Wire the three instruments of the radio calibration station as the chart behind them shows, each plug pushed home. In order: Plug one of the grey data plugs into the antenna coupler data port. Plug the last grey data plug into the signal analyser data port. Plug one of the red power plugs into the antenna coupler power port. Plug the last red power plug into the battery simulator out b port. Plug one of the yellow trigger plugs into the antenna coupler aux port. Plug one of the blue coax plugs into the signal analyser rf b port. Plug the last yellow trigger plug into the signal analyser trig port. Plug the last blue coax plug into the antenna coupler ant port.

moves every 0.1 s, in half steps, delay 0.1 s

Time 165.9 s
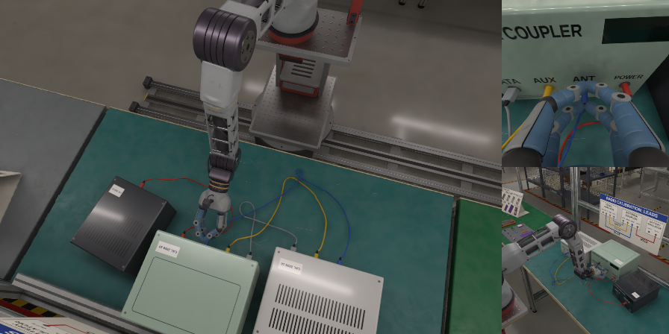C566 R451756307473553420405500532000t518497646i518506648m482506647r482491647e479632380

R497498489
R496498486
R496498484
R495496485
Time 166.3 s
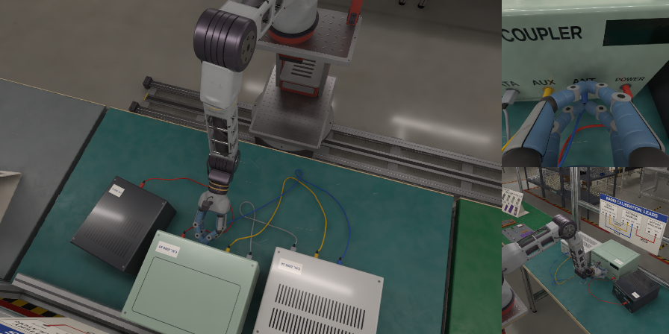C566 R451756306473554420405500533000t518497646i518506648m482506647r482491647e479632380

R496496484
R494496483
R493496480
R493496477
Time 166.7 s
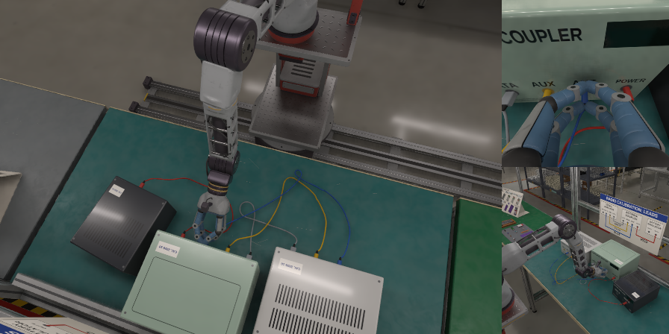C566 R450756305473554421405500533000t518497646i518506648m482506647r482491647e479632380

R493496480
R493498477
R500502500500500500500
R500500500497500501500
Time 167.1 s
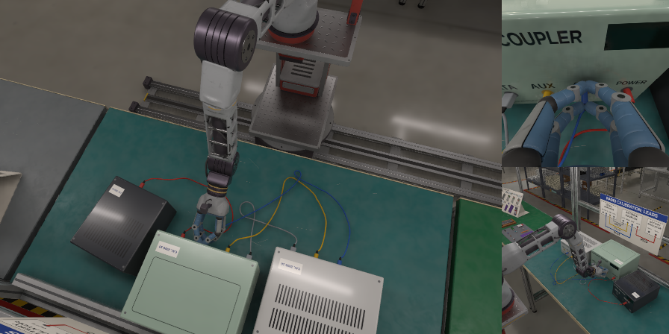C566 R450756304473555421405500532000t518497646i518506648m482506647r482491647e479632380

hold
hold
hold
hold
R501498498497500501500
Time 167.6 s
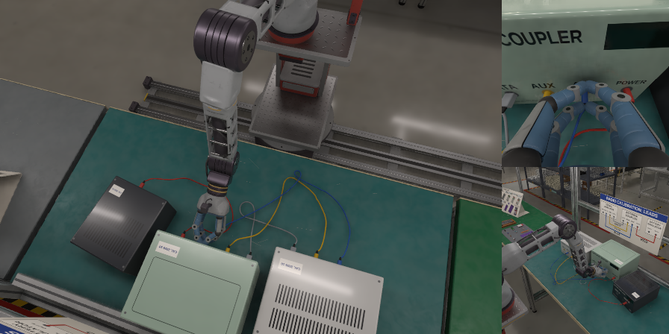C566 R450756304473554420405500533000t518497646i518506648m482506647r482491647e479632380

R502498501
hold
hold
R501498503
hold
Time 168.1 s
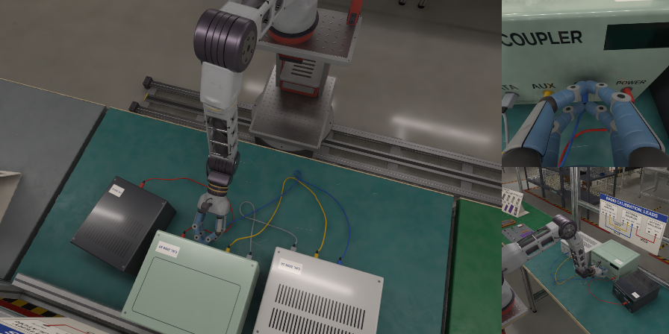C566 R450756304473553420405500533000t518497646i518506648m482506647r482491647e479632380

hold
hold
R500500500t500534474i500450455m500452458
R499500497t500526482i500459468m500460470r500541470
Rt500506494i500484488m500484490r500518489
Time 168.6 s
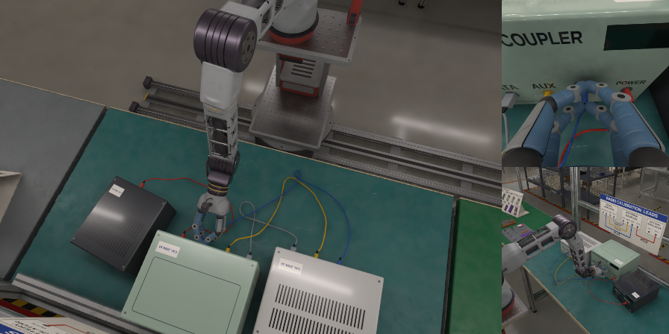C566 R450756304473553420405500533000t518497646i518506648m482506647r482491647e479632380

Rt500490500i500506498m500506499r500496499
Rt500488500i500511499m500510499r500492499
Rm500511500r500492500
Rt500495501m500508501
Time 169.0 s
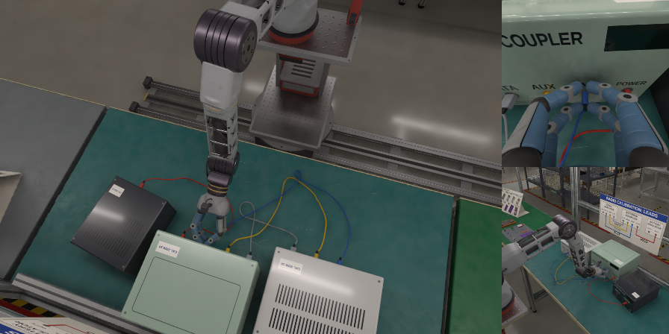C566 R450755304473553420405500532009t518487646i518511646m482512646r482487646e479632380

R501492505m500503501
R505476515t500496500i500505500m500503500r500496500
R507456527t500495500i500505500m500504500r500496500
R511440537
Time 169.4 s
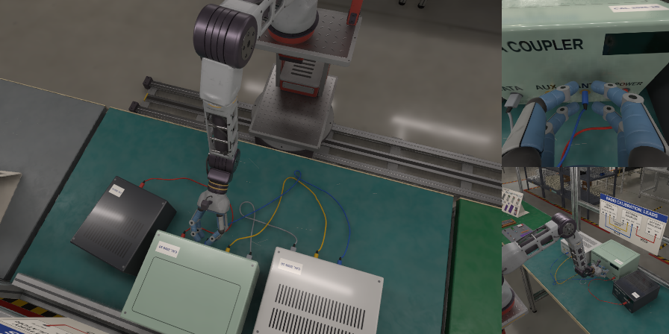C566 R451752306473553420405500532020t518482646i518518646m482518646r482481646e479630380

R514426543503500499500
R515420546
R515420546505500499500t500497500i500504500m500503500r500497500
R513426545t500493500i500507500m500506500r500493500
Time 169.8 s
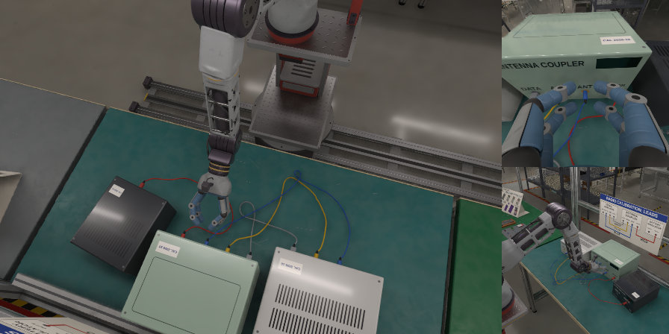C566 R454737315473554421405500533026t518479647i518521647m482521646r482479647e481615386

R514432540504500498500t500490500i500510500m500509500r500490500
R510440534503500499500t500491500i500509500m500509500r500490500
R509448528503500499500m500507500
R507458523r500497500
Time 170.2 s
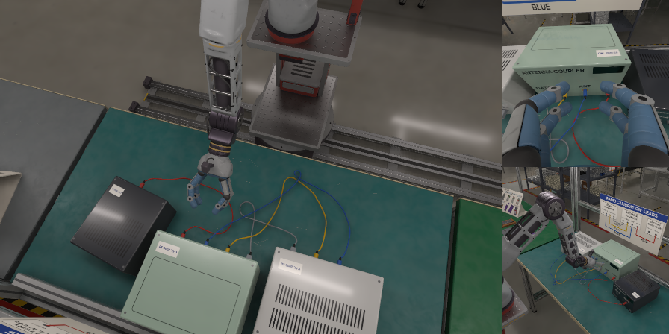C566 R456724323473556422405500533046t518468647i518531647m482530647r482469647e484599395

R506472517
Ri500501500
hold
hold
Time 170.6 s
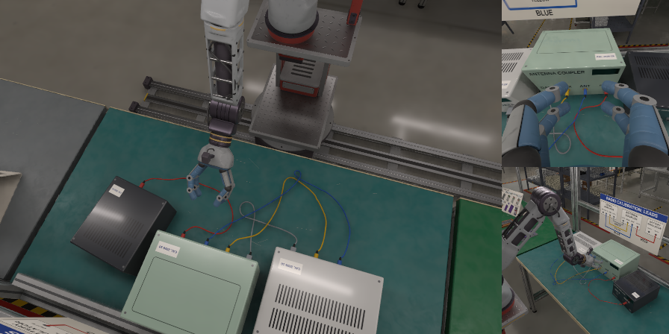C566 R457719326473557422406500533049t518467647i518533647m482533647r482467647e486593399

hold
hold
hold
hold
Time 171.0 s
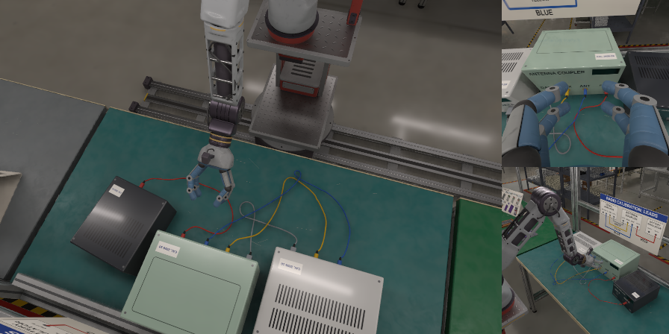C566 R457719326473557422405500533050t518467647i518533647m482533647r482467647e486593399

hold
hold
hold
hold
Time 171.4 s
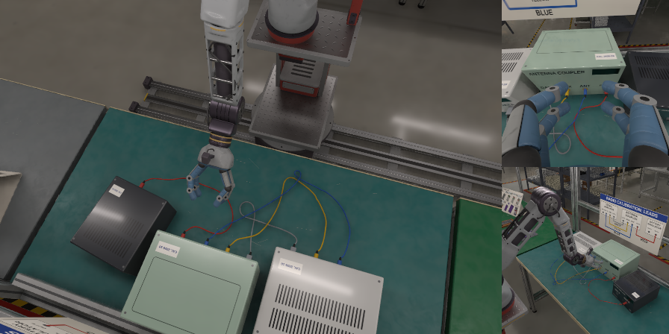C566 R457719326473557422405500533050t518467647i518533647m482533647r482467647e486593399

done
